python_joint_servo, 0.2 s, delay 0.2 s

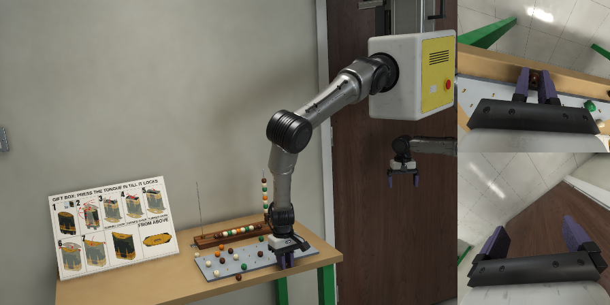R joints -41 4 -5 130 0 -89 58, 140 -220 850, 0 0 -100, 78 62 0, 94. L joints 18 76 -88 95 49 -27 24, 189 518 775, 0 0 -100, 33 94 0, 19. Torso joints 503. Base. Camera -705 1537 1503, 72 -65 -24, -69 -72 -9
right.servo_j([-0.720, 0.067, -0.088, 2.277, -0.004, -1.552, 1.010])
right.gripper.move(0.094)
left.servo_j([0.317, 1.329, -1.533, 1.650, 0.862, -0.477, 0.417])
left.gripper.move(0.019)
torso.move(0.503)
base.move(0.000, 0.000, 0.000)

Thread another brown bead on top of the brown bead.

left.servo_j([0.320, 1.356, -1.527, 1.686, 0.861, -0.490, 0.422])
left.gripper.move(0.015)
